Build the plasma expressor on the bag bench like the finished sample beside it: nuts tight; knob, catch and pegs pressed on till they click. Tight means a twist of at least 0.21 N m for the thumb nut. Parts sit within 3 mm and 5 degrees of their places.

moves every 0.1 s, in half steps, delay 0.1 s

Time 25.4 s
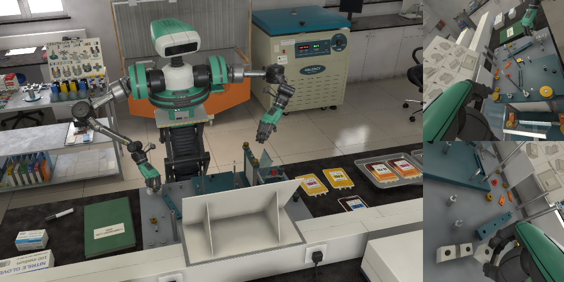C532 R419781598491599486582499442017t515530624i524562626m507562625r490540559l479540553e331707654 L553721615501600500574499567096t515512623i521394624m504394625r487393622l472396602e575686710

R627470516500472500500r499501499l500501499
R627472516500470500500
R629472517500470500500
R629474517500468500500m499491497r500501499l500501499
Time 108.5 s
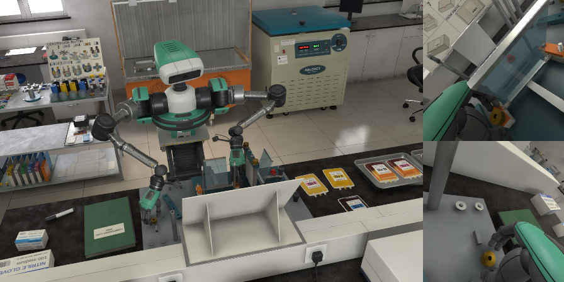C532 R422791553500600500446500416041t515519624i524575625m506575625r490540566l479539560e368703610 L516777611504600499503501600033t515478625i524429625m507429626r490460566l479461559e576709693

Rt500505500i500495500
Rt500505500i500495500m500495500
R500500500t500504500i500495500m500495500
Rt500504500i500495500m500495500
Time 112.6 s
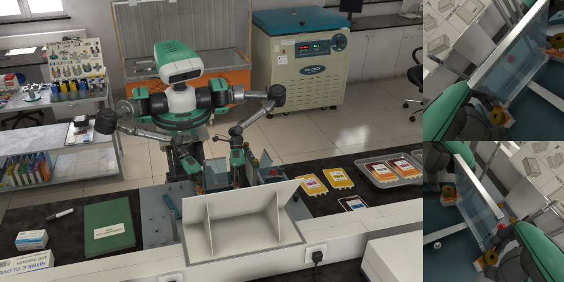C532 R471776601505600504567499426020t515528624i524564626m506564625r490543556l478542551e372695609 L516777611504600499503501600033t515478625i524429625m507429626r490460566l479461559e576709693

hold
hold
R500506500
R500512500t500508498i499494498m500497498
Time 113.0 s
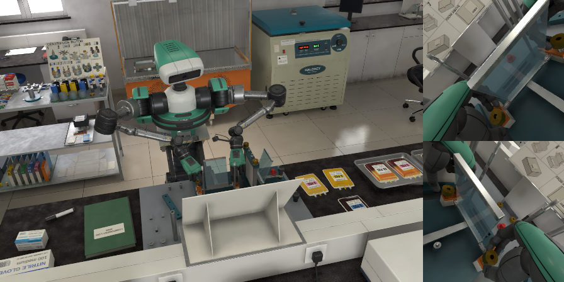C532 R471776601505600504567499426020t515528624i524564626m506564625r490543556l478542551e372695609 L516777611504600499503501600033t515478625i524429625m507429626r490460566l479461559e576709692

R500512500t500503499i500498499m500499499
Rt500499500i500501500m500501500
Ri500502500m500501500
Rt500499500i500502500m500502500
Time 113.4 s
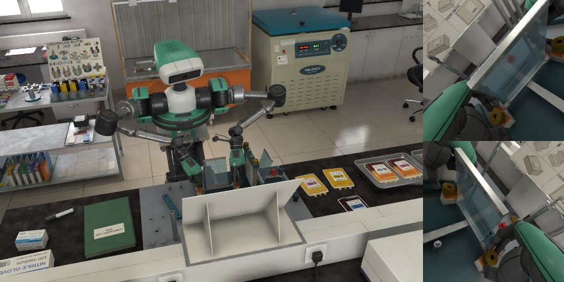C532 R471778600505600504567500426022t515527624i524564625m506564625r490543556l478542551e373696609 L516777611504600499503501600033t515478625i524429625m507429626r490460566l479461559e576709692

Rt500498500i500503500m500503500
R500498500t501495500i500506500m500506500r500499501l500499501
Rt500495500r500500503l500500503
Rt500498500r500499504l500499504
Rr500497505l501497504
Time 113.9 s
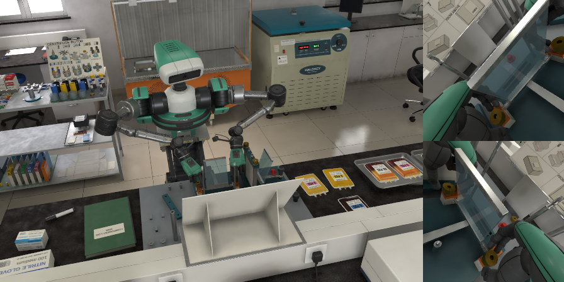C532 R471777600505600504567499426033t515522624i524570625m506570625r490543557l478541552e373696609 L516777611504600499503501600033t515478625i524429625m507429626r490460566l479461559e576709693

Rr500498506l501498505
Rr500500504
Rr500501503
Rr500500502l500500502
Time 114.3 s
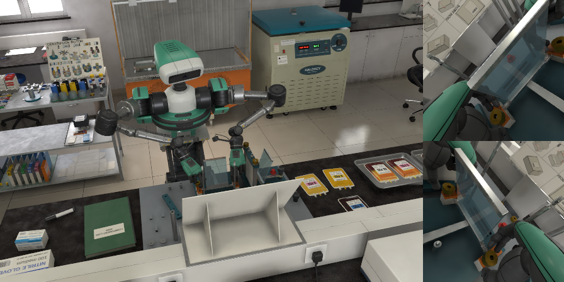C532 R471777600505600504567499426034t515522624i524572625m506571625r490541564l479539558e373696609 L516777611504600499503501600033t515478625i524429625m507429626r490460566l479461559e576709692

hold
hold
L500500500504472500500t500499500i500501500m500501500
L499500497509442500500
L499500497510426503500
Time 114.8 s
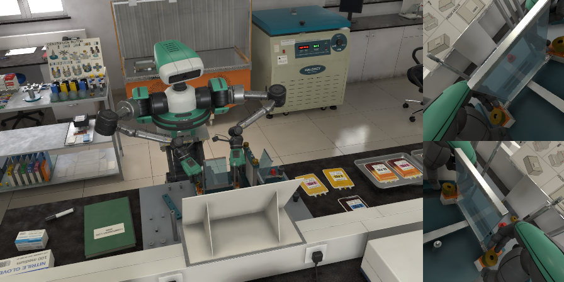C532 R471777601505600504567499426034t515522624i524572625m506571625r490541566l478539560e373696609 L516777611504600500498500600033t515477625i524429625m507429626r490460566l479461559e576709691

L500500496508424506500e481488427
L503500499506422510500
R500500500501494498500t500501500i500499500 L503498499503428511500
R500502500505472498500m501499500e486490506 L502498501501452507500
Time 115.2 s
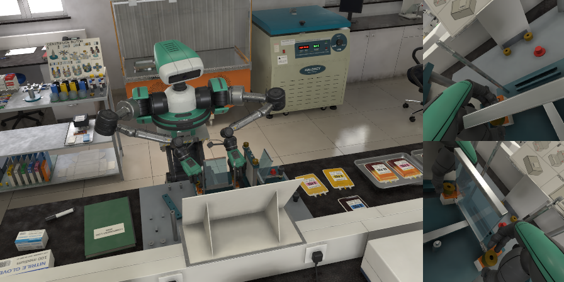C532 R471777600505600504567499426034t515522624i524572625m506571625r490541566l478539560e373696609 L516777611498600507449493586032t515477625i524430625m507430625r490460566l479461559e572707677

R498502499511446497500e487468511
R499500497510440494500e498452512 Le499496497
R502494496506462492500
L501502503
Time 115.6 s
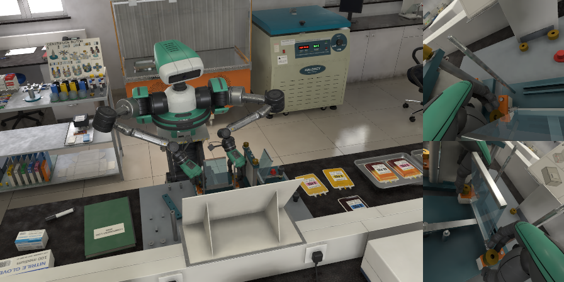C532 R470778600505599510586501448032t515523624i524571625m507570625r490541566l478539560e371691611 L516776610494600506432492573032t515477625i524430625m507430625r490460566l479461559e571707673

hold
R498498499500500500500
hold
hold
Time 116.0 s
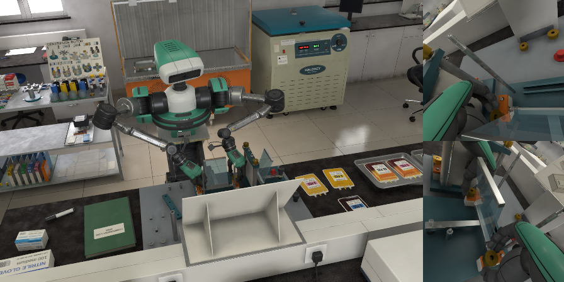C532 R471778600506599512589500454032t515523624i524571625m507570625r490541566l478539560e372689611 L517777611494600506432491573032t515477625i524430625m507430625r490460566l479461559e571707673

R499500502499498502500t500501500i500499500m500499500 L500500500502498501500t500498500i500501500m500502500
R499502502499504502500t500505500i500495500m500495500e493518496 L498502499503504499500t500494500i500505500m500505500
R500502504499532502500i500495500e479560493 L498502499501532498500m500505500
R498502504500564500500t500505500i500495500m500496500e473592491 L498500499500564500500t500498500i500501500m500501500
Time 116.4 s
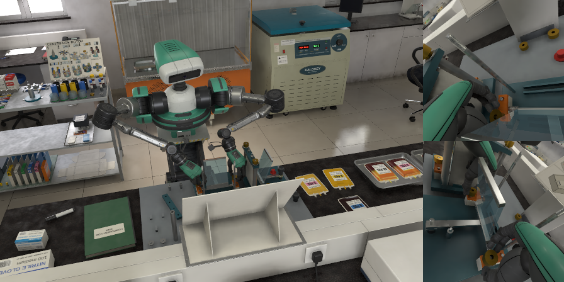C532 R470778600506599511589500453030t515525624i524569625m507569625r490541566l478539560e371690611 L517777611494600507432491573028t515475625i524431625m507432626r490460566l479461559e571707673

R497498501498588499500t500504499i500498499l501500499 L500498500499586502500t500495499i499500500m500501499r500500499l500500499
R498498499498602499500t500508498i499496499m499496499r500500498l501500498 L499498502499600502500t501490497i499503499m500503498r500500497l500500497
R502498501498606499500t501509498m499496498 L499500502499606502500t501487496i499505498m499505497r500500498l501500498
R502498501498576499500t501503500i500498500m500499500r500500499l499500500 L501498498497576501500t500491498i500503499m500504499
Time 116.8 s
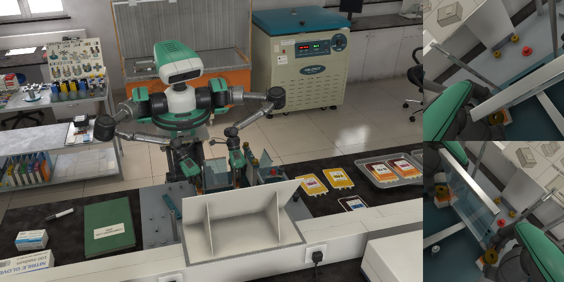C532 R470778601510599507553501415022t515529624i524566625m507566625r490541565l479539559e371704609 L516777611498599510478490597023t516472624i523434625m507434625r490460565l479461558e574708685

R500498500499530502500t501499500i500501500m501502500r500500501l499500502 L501498498497530501500t499499500i501500500m500501500r500500501l500500501
R501500498499466502500t501498500i500502500m501503500e478486507 L501498498500466500500t498503501i500498501m500498501r500500502l500500502
R501500498502414501500t501498500i500503500m500503500 L501500498500416500500t498503500i500497500m500497500
R499500497500396500500i500502500e433468524 L501498498500398500500t498503500i500498500m500498500
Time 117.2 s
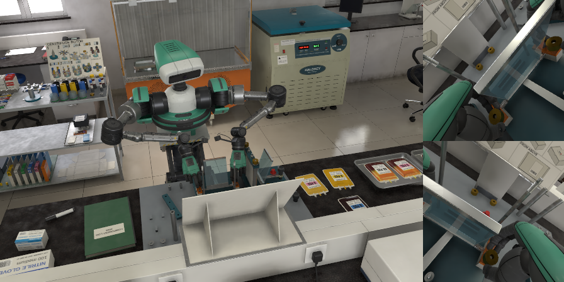C532 R470778601511599504530500405025t514527624i524567625m507567625r490541565l478539560e376706607 L516777611500600510503490599024t517472625i524433625m506433625r490460565l479461558e575709690

R499498497500402500500e459456519 L500500500498404499500
R501498498500412500500t500502500i500498500m500498500r500500501l501500499 L500498500501414498500t500497500i500501500m500501500
R503496499501438498500i500499500m500499500 L502500501501440498500t500497499i500499500m500501500
Rt501507498i499497499m500497499r500500499 Lt500493499i500502500m500502500
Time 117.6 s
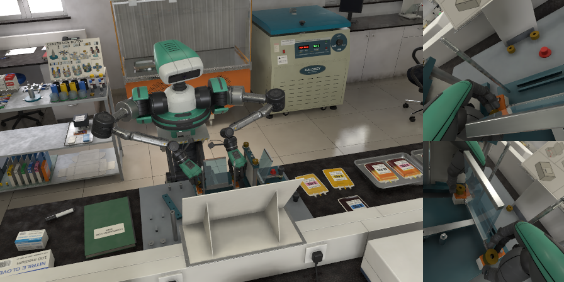C532 R470778601505599510582501443027t515526624i524568625m507569625r490541565l478539560e368699610 L516777611494600507441491581028t515474625i524432625m506432625r490460566l479461559e572709677

R501500503501520498500t500501500i500497500m500497500r500499500e494526499 L500500500500520500500t501488497i499505499m500504499r500500497l500500498
R499500502500560500500t500505499i500498500m500498500e486570497 L499500502500560500500t501484496i499507499m500506498
R499500502500588500500t501509498i500496499m500496499r500500498l500501498e499590493 L500500500500586500500i499505499r500500497l501500497
R498498499498602499500t501514496i499495498m499494497r500500497l501500497 L500500500500602500500i500505499m500505498r500500497
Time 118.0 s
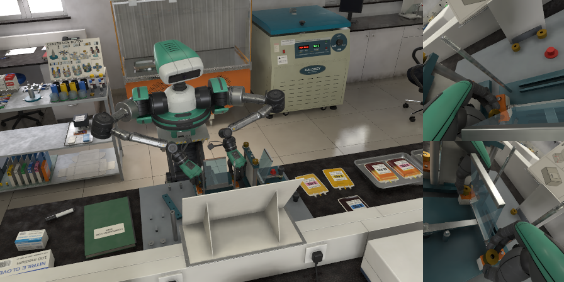C532 R470778601507599511579501439023t515528624i524566625m507567626r490540566l479539559e366703610 L516777611495600508446491583021t515471624i523435625m506434625r490460564l479461558e572709678

R500498500498608499500t502511497r500500498l501500498 L501500498500608500500t500489497i500504499
R500498500498580499500t500504499i499498500m500498500r500500501l500500501e564516481 L501498498499582502500t500495499i500502500m500502500r499500500l499500500
R501498498t500499500i500501500m501502501r500500502l500500502 Lt500501500i499500500m500499500r500500502l499500501
R499498497499472502500t500498500i500502500m501502501r500500502 L501500498499474502500t499501500i499499500
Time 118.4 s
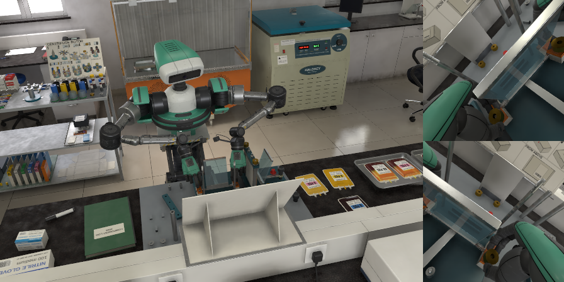C532 R470778601512599504526500403021t515530624i524566625m506566625r490540563l479539557e375714607 L516777611500599510507490599021t517471624i524435625m506435624r490460561l479461556e575710690

R499500497501418503500t500498500i500503500m500503500l500500501 L500500500500420500500i500499500m500498500
R499500497502396501500e432470523 L500500500498396499500t499500500i500499500m500499500
R499500497501400498500m500501500e452456518 L499498497498400499500
R501498498501410498500t500501500i500499500m500498500r500500501 L501500498501410498500i500501500m500500501r499500503l501500503
